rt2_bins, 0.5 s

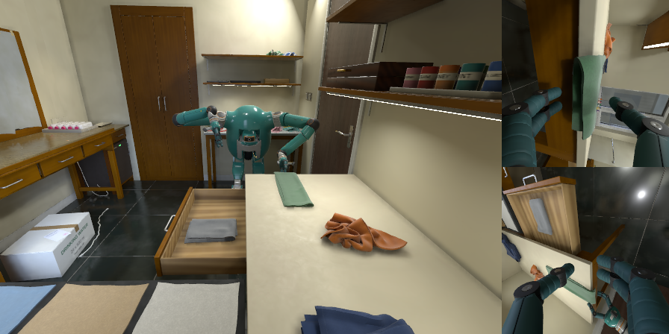R 518 -197 968, 55 25 -80, -83 0 -56, 32, tips 0 -25 145, 12 24 146, -12 24 146. L 587 222 797, 97 -5 -22, 22 0 98, 70, tips 0 44 146, 12 -43 147, -12 -42 146. Base. Camera 1925 -42 1347, -93 3 -36, 3 100 1

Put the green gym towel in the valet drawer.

0 128 128 128 128 128 128 191 128 128 128 128 128 128 128 128 128 146 127 128 128 128 128 114 128 128 128 128 128 128 128 128 128 128 128 128
